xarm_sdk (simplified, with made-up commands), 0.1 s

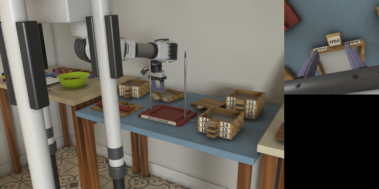R 880 80 68, 9 -5 -99, 37 93 -1, 60. Base. Camera -492 -633 535, 82 49 -30, 51 -86 -4
arm.set_servo_cartesian([880.3, 79.8, 67.9, -179.2, 5.7, 158.6])
arm.set_gripper_position(462)
base.move(0.0, 0.0, 0.0)

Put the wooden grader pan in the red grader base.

arm.set_servo_cartesian([882.2, 85.8, 55.3, -179.2, 5.7, 158.9])
base.move(0.0, -0.1, 0.0)
